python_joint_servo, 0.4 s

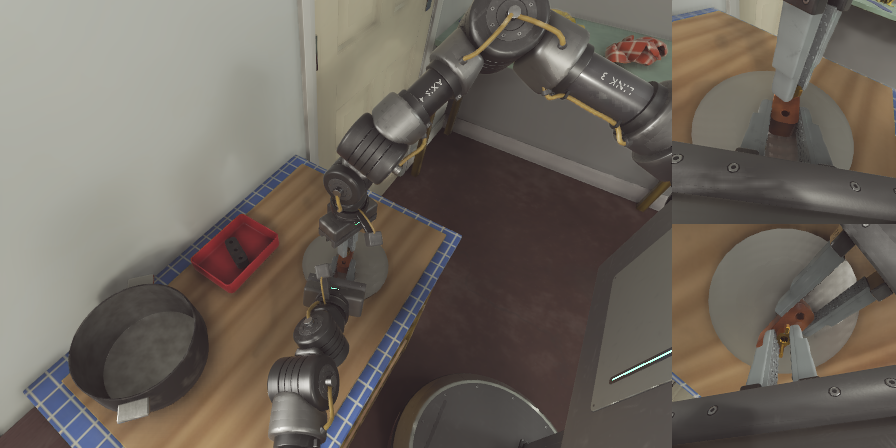R joints 112 -3 -132 87 -47 24 -163, 547 -42 74, 0 0 -100, 28 96 0, 13. L joints 52 33 -76 103 -18 -8 -122, 538 -18 48, 33 -88 -34, -94 -35 0, 26. Torso joints 678. Base. Camera 339 349 706, 32 -54 -78, -85 -53 2
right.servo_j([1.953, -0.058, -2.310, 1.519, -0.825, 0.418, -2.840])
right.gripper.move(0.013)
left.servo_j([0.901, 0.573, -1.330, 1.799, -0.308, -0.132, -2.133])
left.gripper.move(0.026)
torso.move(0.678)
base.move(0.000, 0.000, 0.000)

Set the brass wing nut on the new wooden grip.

right.servo_j([1.889, -0.020, -2.190, 1.487, -0.971, 0.366, -2.236])
right.gripper.move(0.000)
left.servo_j([0.901, 0.572, -1.331, 1.794, -0.310, -0.130, -2.132])
left.gripper.move(0.000)
